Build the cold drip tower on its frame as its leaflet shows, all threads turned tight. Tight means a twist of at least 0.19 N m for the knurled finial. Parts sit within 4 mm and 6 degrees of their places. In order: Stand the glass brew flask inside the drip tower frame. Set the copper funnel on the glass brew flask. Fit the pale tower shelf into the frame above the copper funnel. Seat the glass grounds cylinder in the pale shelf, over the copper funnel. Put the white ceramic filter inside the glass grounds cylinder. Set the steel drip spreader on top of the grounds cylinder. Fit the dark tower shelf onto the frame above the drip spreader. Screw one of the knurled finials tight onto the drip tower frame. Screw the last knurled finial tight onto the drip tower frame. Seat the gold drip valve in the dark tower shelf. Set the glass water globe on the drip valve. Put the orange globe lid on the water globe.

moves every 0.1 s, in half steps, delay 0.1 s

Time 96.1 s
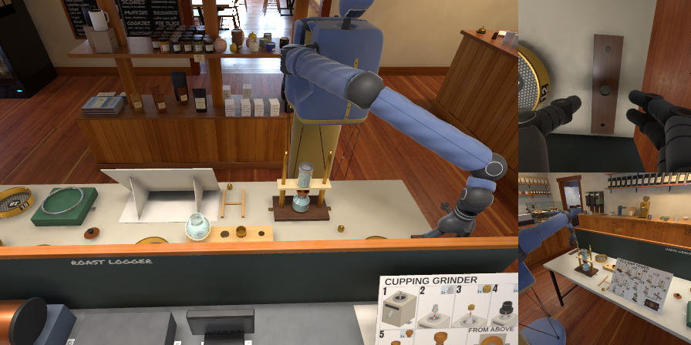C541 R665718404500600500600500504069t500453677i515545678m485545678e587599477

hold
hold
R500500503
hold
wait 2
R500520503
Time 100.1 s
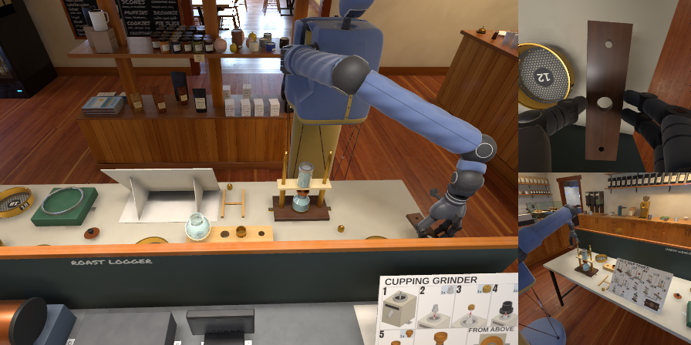C541 R653704410500600499598500520051t500463676i515536678m485536678e572586475

R405438546502464501500e402428512
R405440546503464500500e404436516
R405442546503464500500e405440521
R404442547503464502500
R404440547503462502500
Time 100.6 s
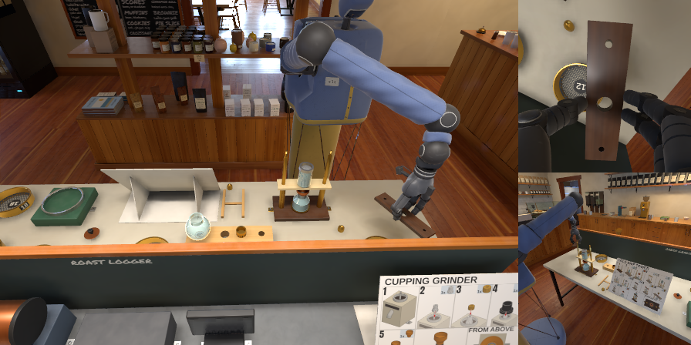C541 R626688422500600499585500552051t500463676i515536678m485536678e542564480

R406442547502462501500
R405442546502464501500e413446541
R405442546502464501500e418446548
R405442546502462501500
R405442546503462502500
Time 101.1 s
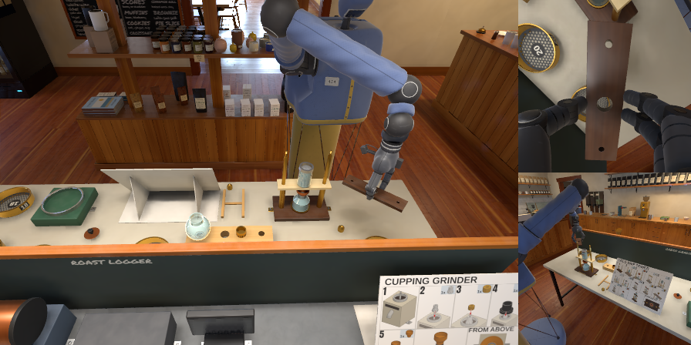C541 R600672434501600499562501579051t500463676i515536678m485536678e515547492

R405442546503464502500
R405442546500464503500e407484550
R404442547500462503500e403492552
R404442547502462501500e413482561
R406440547502464501500e425474569
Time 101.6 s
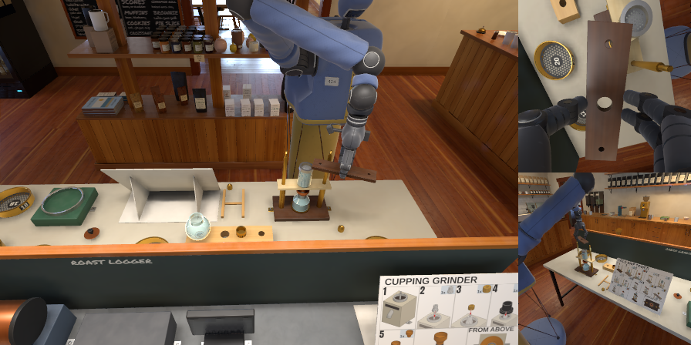C541 R572657446500600499530501595051t500463676i515536678m485536678e489539507

R407442545502464501500e428476572
R411452543500464503500
R419468539500468503500
R448496525503480502500
R478518511503492502500
